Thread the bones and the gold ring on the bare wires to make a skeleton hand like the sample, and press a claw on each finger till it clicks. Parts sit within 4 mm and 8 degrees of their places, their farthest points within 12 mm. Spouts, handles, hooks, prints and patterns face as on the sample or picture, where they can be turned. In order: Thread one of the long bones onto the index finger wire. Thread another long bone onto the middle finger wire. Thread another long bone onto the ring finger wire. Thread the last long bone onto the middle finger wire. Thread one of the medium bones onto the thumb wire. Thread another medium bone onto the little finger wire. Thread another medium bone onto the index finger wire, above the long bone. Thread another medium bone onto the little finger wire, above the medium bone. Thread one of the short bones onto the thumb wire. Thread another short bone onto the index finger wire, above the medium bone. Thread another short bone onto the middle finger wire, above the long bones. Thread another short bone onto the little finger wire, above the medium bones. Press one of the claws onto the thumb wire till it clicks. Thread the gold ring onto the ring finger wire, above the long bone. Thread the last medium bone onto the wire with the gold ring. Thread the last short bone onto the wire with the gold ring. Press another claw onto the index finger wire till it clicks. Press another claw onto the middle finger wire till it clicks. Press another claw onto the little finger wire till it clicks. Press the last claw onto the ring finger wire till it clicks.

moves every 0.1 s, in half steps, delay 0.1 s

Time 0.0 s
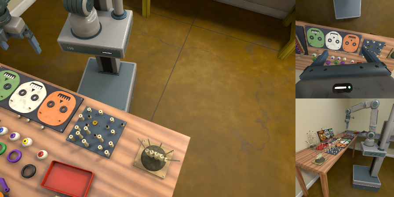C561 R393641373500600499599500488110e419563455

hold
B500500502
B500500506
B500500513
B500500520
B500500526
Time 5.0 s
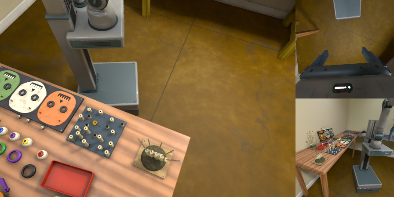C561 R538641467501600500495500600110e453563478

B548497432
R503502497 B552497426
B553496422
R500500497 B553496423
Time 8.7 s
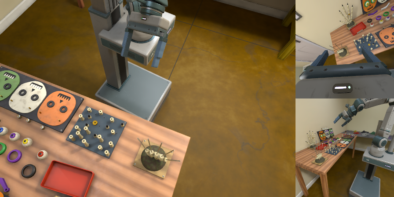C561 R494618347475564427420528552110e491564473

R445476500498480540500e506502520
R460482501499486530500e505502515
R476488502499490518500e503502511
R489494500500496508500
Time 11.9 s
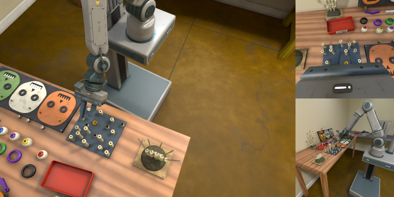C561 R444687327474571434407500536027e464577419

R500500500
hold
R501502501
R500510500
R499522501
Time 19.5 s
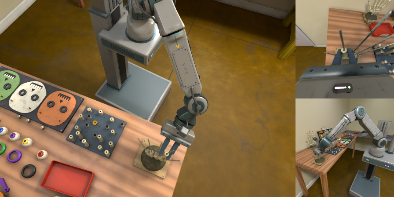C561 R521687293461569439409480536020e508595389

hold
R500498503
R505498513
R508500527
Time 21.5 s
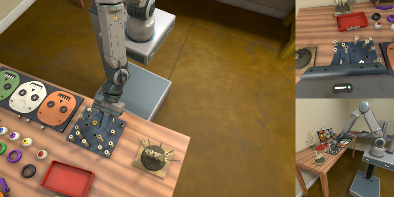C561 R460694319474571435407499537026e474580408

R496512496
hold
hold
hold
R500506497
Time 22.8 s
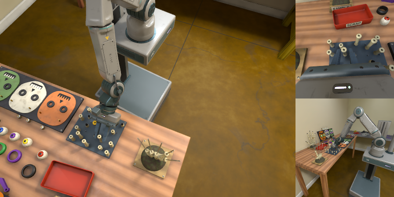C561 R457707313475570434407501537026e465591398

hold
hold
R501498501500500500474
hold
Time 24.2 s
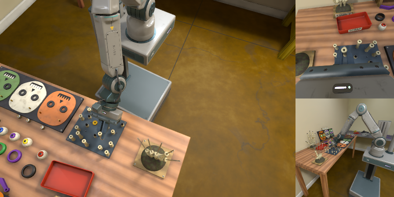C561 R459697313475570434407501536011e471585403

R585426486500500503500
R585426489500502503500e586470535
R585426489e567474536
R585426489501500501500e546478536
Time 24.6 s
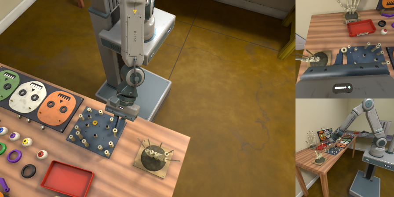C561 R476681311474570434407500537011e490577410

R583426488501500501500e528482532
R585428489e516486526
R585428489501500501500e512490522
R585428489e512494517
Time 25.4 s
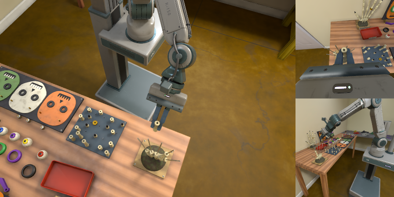C561 R513649306473571435407498537011e500572419

R538466495
R524480498
R510492498499500501500
hold
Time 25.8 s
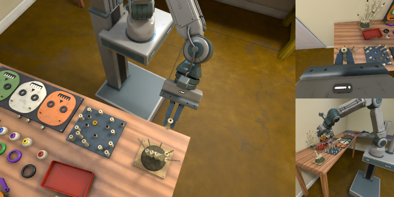C561 R520643306472571435407497537011e503572419

hold
R500500500
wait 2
R494500489
R489500476
R482504458
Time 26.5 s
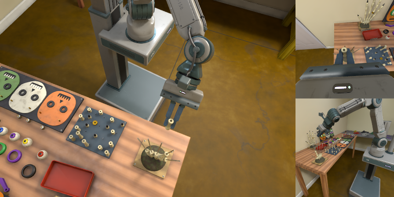C561 R520642305472570435407497537011e503572418

R480506448
R482514458500500497500
R489520476
R497522492
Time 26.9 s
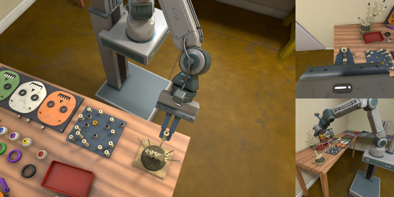C561 R517643296472570435407497537011e502576411

R500522497
R499530501
R497540503
R499562499
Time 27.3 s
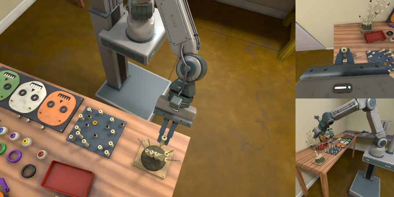C561 R516649295473571435407498537011e502577409

R499578501
R497588503
R497590503e513524469
R497588503e513526466
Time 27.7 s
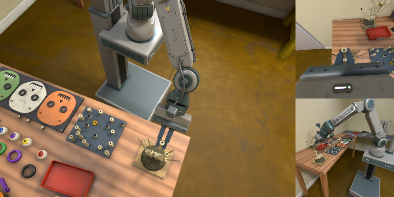C561 R516664295472571435407498537011e505580405

R496582502e518528467
R499570501e519526471
R499556501e516522477
R499538501e511516486
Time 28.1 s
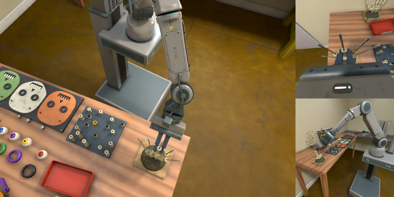C561 R515681295473571435407498537011e509586398

R499522501e507510490
R500510500e503504494
Re501502499
R500502500
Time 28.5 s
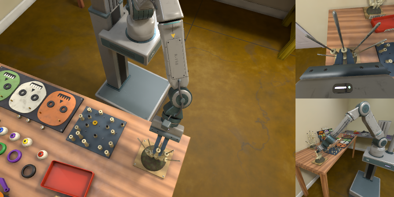C561 R515687295473571435407498537011e510588396

hold
R500502500500500500510
R500502500500500500506
hold
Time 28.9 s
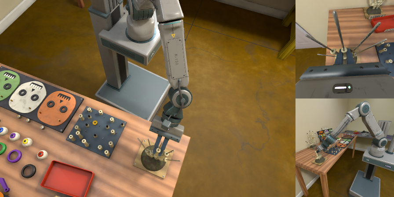C561 R515687295473570435407498537011e511588396

hold
R500498503
R503498511
R508500524
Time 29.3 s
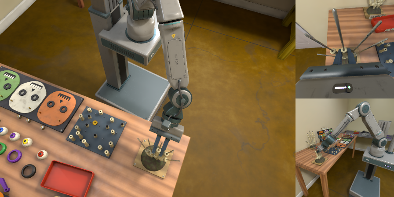C561 R515687295473571435407498537017e511588396

R510500548
R500500564500502500510
R460500556500504500500
R417504535500506500500
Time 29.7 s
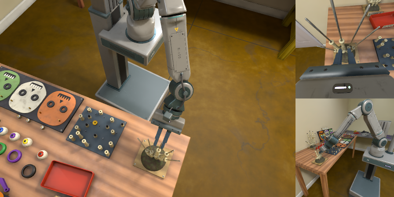C561 R516687304472570435407498537019e512584401

R394508518501508499500
R391506513500508500500e458492501
R394506513500508500500
R393506514500506500500
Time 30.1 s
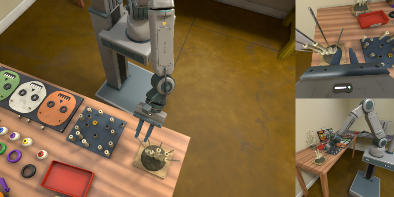C561 R497688309469570436409498542027e506581404

R393506514499506499500
R393506514500508497500
R394504513500508497500
R394504513500508500500
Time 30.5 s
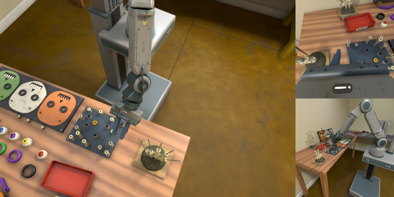C561 R474690312467571437411499546027e496581404

R396506514500508500500
R401510511500506500500
R424520505499504499500
R448528497499504499500
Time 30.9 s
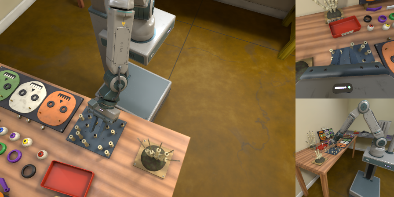C561 R455691314464571439414500551027e485581403

R472528492500502500500
R487522493
hold
R499502499
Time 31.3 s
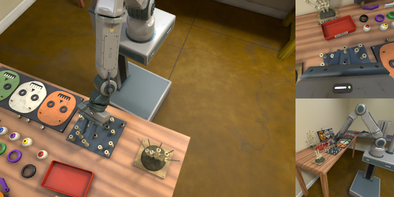C561 R445697313463571440415500552027e478585400

hold
hold
R497512494
R494526489
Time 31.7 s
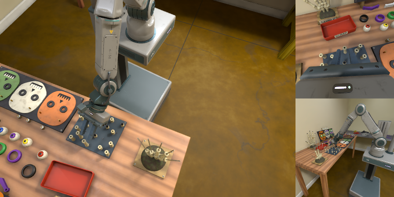C561 R444697313463571440415500552027e478586400

R490540482
R490542479499500499500
R491534483
R493524490
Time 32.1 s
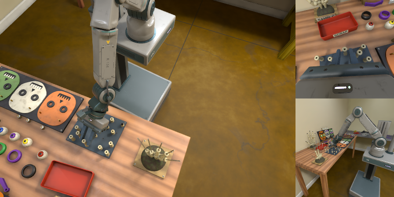C561 R442705309463571440415501552027e474591395

R497512494
hold
hold
R501500501500500500473
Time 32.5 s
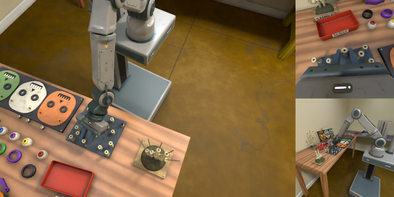C561 R442707308463571439415501552027e472594392

hold
hold
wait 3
R500486500
R501470501
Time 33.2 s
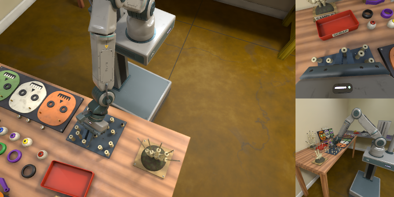C561 R442707308463571439415501552010e472594392

R513444501
R527426501499498499500
R554422501499496499500
R575426502497494497500
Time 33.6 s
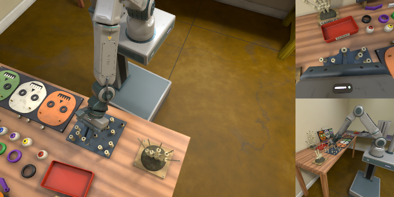C561 R445697308464570439414501552010e478588397

R588430501498494496500
R586432502498494496500
R584436502498494496500
R578442502498494496500e559474542
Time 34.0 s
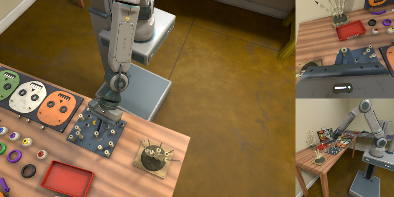C561 R461682309469570436412505548010e494579406

R578442502498494496500e522474546
R578440502497494494500e494474550
R584436502497494494500
R588434503498494496500
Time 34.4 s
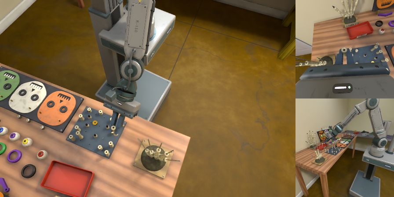C561 R478669309474570434410508544010e500573416

R589434502498492496500
R586434502497492494500
R579440501497494494500
R567450502498496496500
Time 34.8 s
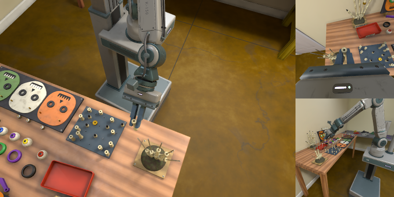C561 R496655310480570431409512539010e499569425

R550464500500496497500
R533476501
R517486500499498499500
hold
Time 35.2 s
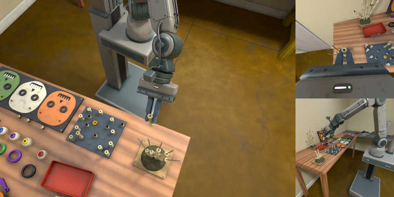C561 R507647311483570430408514537010e500568428

hold
hold
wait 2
R495500490
R491500478503500500500
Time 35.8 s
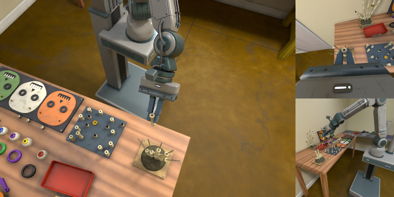C561 R508646311484569430408515536010e500568429

R482502461
R477504451501500499500
R482512458501500499500
R491518472
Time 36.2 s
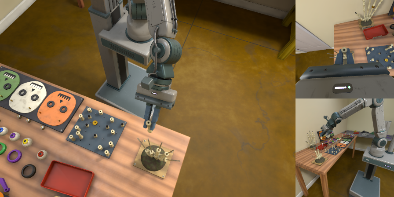C561 R505647304484571431408515536010e499570423

R500520486
R501520496
R504524498
R504534498
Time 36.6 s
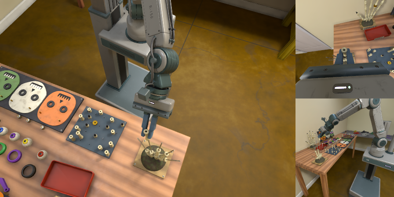C561 R504650300484571431408515536010e499572418

R506554497
R508570497
R511580497
R513584495
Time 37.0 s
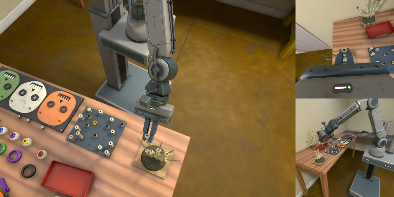C561 R505659299484571431408515536010e503575413

R511584497
R511580497
R508566497
R506552497501500501500
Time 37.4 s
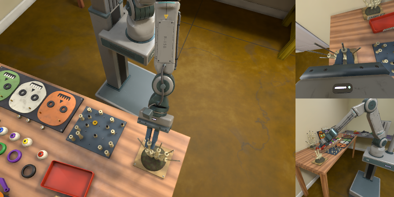C561 R508679298485571431408515536010e516582406

R504534498
R501520499
hold
hold
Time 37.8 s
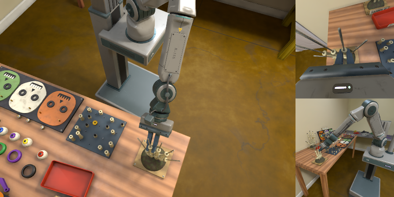C561 R509687298485572432408514536010e529589403

R499500501
hold
hold
R500500500500500500510
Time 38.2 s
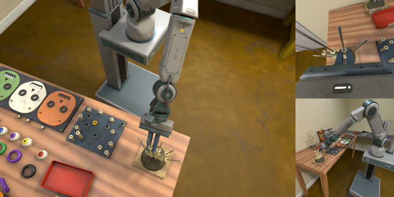C561 R509687298484572432408514536010e530589404

R500500500500500500506
R501500501
R505500510
R508500524
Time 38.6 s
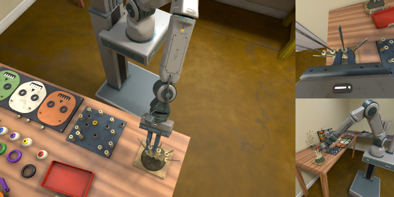C561 R509687298484572432408514536016e530589404

R511500549500502500500
R503498564499504501510
R462500558500512503500
R419502539503520506500
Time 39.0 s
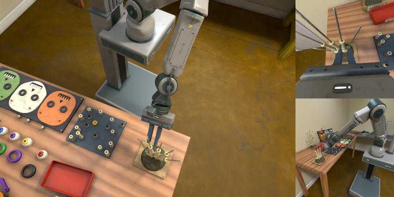C561 R510688305484572432408514537016e543591411

R392506524503522506500
R390506520503522506500
R393506520504522507500
R390504520503524506500
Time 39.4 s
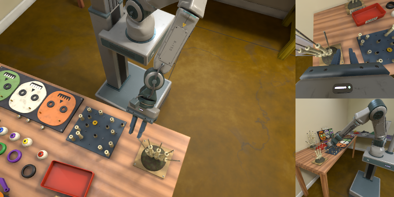C561 R491689313471572436414510550026e542592409

R390506520503522506500
R396506520503522506500
R393504520503522506500
R393504520503522506500
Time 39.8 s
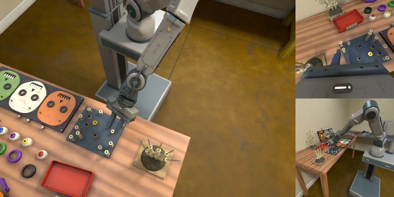C561 R468690317459572444423506564026e535592403

R396506520503522506500
R403508518503520506500
R424518511503516503500
R448528503503510503500
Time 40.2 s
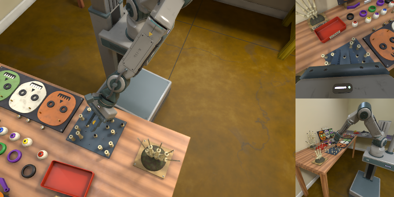C561 R446691320448571453434502575026e524593396

R469528498
R487520496
R496508499
hold
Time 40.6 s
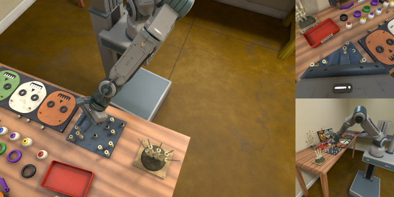C561 R439696320445571456437500578026e522599390

R501500499
hold
R499500499
R496506499
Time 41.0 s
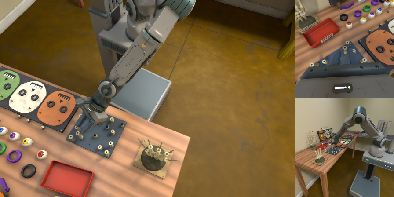C561 R439697320445571456437500578026e523600389

R496516496
R491530492499500499500
R487538488
R484538488
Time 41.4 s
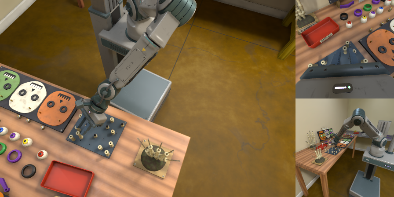C561 R437700319445571456437500578026e524604386

R486532489
R490524493
R496516496
hold
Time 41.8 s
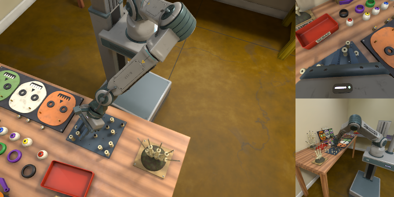C561 R435707317445571455437501578026e526613381

hold
R500500500500502500474
hold
hold
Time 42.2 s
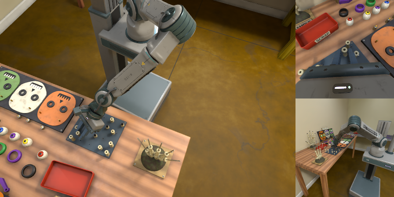C561 R434708316445571456438501578011e526614380

hold
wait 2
R500488500
R500472500
R510450498500498500500
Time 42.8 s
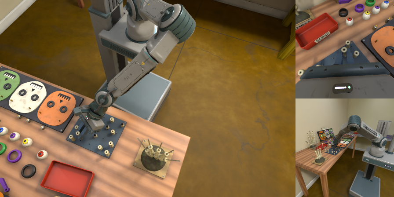C561 R434707316445571456438501578011e525613381

R525432496500494500500
R554428493500490500500
R575434491500486500500
R589440485500484500500
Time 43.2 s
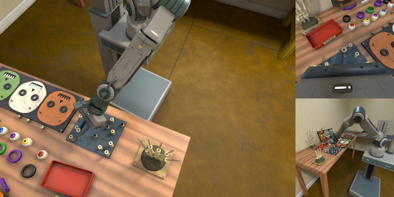C561 R440695316447571454435501576011e518596390

R592442485500484500500
R590442486501486501500
R592442488501484501500
R592442488500484500500
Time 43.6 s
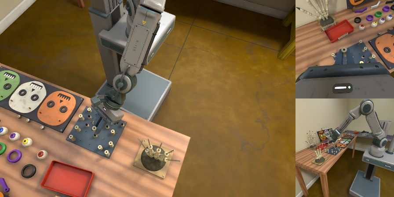C561 R459682313452570448427500568011e512582404

R592442488500484500500
R593442486500484500500
R592444485501484501500
R590442486501484501500
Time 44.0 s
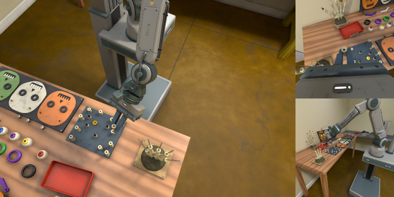C561 R478669311458570443419499559011e510576414

R590442486501484501500
R590442486500484500500
R590444486500484500500
R590444486500484500500
